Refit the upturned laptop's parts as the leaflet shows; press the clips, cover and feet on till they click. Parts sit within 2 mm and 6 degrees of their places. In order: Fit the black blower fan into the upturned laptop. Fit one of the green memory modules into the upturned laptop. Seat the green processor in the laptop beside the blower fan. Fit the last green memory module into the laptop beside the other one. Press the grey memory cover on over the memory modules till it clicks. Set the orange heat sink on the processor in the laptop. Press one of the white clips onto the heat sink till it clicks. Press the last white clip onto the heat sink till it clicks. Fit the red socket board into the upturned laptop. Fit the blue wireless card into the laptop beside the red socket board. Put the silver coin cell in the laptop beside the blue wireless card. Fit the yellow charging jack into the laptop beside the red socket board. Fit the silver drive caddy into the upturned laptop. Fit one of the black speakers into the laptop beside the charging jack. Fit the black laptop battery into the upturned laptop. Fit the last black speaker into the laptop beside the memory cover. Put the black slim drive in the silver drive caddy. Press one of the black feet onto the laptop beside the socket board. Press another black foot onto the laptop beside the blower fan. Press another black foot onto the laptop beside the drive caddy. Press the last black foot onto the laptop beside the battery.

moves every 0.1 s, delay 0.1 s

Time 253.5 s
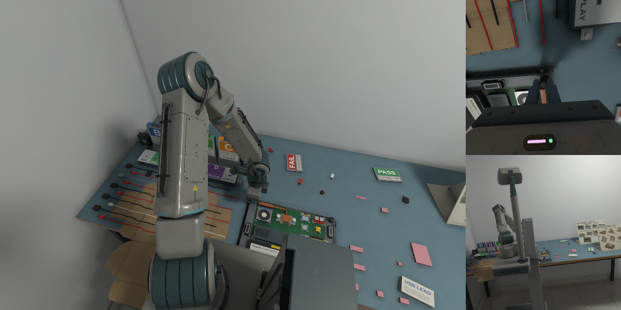C548 R521698360500600499527501596016e477563355 E426549

R499505500
hold
hold
R499505500
R499508500
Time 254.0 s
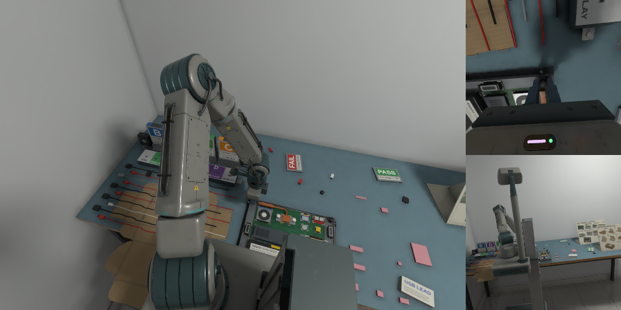C548 R521699360500600500528500596016e478564355 E426549

R499510500500500500500
R499512500
R499511500
hold
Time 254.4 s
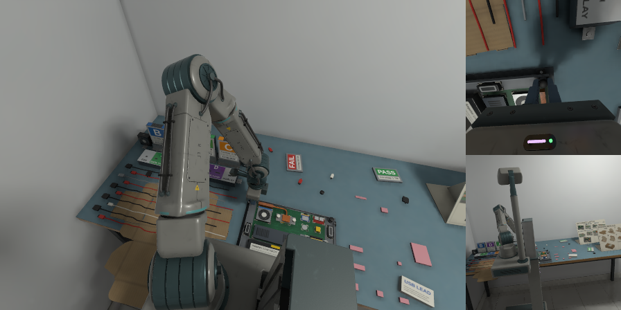C548 R522700360500600500528500596016e479565356 E426549

hold
R499505500
R499501500
R499500500
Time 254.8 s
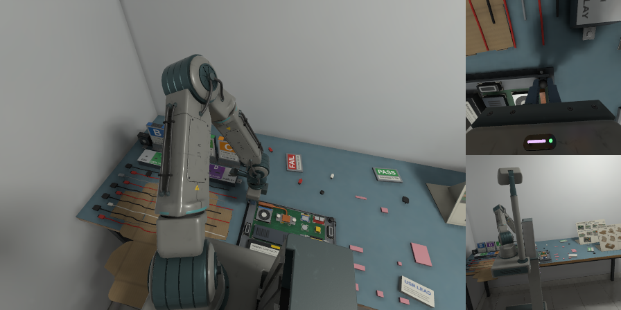C548 R521700360500600500527500596016e478564355 E426549

R499498500
hold
hold
hold
R500500500
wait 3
R500500500500500500510
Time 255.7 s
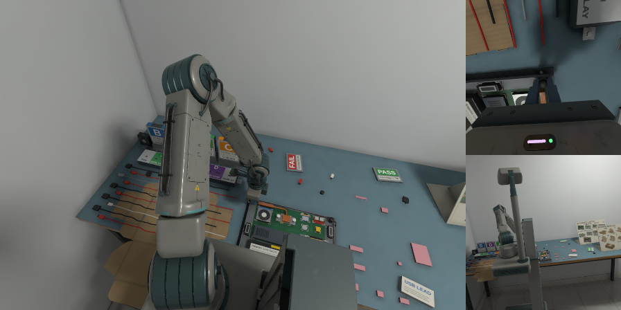C548 R521700360500600500527500596016e478564355 E426549

R500500500500500500506
hold
hold
hold
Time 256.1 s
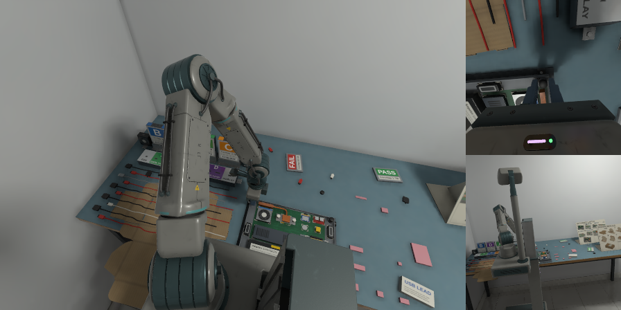C548 R521700360500600500527500596022e479564355 E426549

hold
R499494500
R499488500
R499487499
R500490499
